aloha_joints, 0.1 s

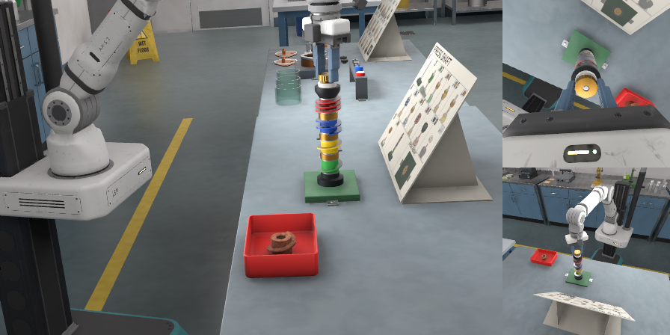R joints 0 36 59 0 85 132, 700 0 1045, 0 -1 -100, 74 -67 0, 36. Torso joints 396. Camera 1006 -1502 1383, -29 90 -33, 96 29 -7
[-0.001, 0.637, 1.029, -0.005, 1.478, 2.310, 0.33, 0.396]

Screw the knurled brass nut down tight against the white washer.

[-0.001, 0.636, 1.029, -0.005, 1.478, 2.333, 0.64, 0.396]
